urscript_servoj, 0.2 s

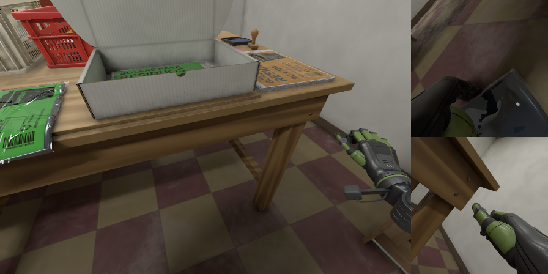R joints 46 79 -63 121 -18 -41 99, 545 -340 611, 74 0 -68, 68 0 74, 0, tips 64 96 80, 23 80 105, 4 84 111, -13 78 106, -31 68 91. L joints -19 16 14 37 -52 25 56, 130 410 16, -3 1 -100, -100 -5 3, 96, tips 15 10 123, 21 -102 125, 4 -106 125, -13 -104 122, -28 -103 103. Torso joints 11. Base. Head 10 40. Camera 102 14 991, 76 13 -64, 17 -99 0
servoj([0.8016, 1.3799, -1.0964, 2.1039, -0.3155, -0.7105, 1.7194]) # right
rq_move(255) # right
set_thumb([0.064, 0.096, 0.080]) # right
set_index([0.023, 0.080, 0.105]) # right
set_middle([0.004, 0.084, 0.111]) # right
set_ring([-0.013, 0.078, 0.106]) # right
set_little([-0.031, 0.068, 0.091]) # right
servoj([-0.3374, 0.2827, 0.2495, 0.6522, -0.9105, 0.4278, 0.9795]) # left
rq_move(0) # left
set_thumb([0.015, 0.010, 0.123]) # left
set_index([0.021, -0.102, 0.125]) # left
set_middle([0.004, -0.106, 0.125]) # left
set_ring([-0.013, -0.104, 0.122]) # left
set_little([-0.028, -0.103, 0.103]) # left
set_torso([0.011])
set_base([0.000, 0.000, 0.0000])
set_head([0.1734, 0.6976])

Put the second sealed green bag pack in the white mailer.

servoj([0.8023, 1.3796, -1.0964, 2.1043, -0.3141, -0.7111, 1.7179]) # right
set_thumb([0.064, 0.096, 0.079]) # right
servoj([-0.3255, 0.2828, 0.2521, 0.6257, -0.9100, 0.4326, 0.9703]) # left
rq_move(69) # left
set_thumb([0.015, -0.005, 0.125]) # left
set_index([0.021, -0.089, 0.126]) # left
set_middle([0.004, -0.093, 0.126]) # left
set_ring([-0.013, -0.093, 0.122]) # left
set_little([-0.028, -0.094, 0.107]) # left
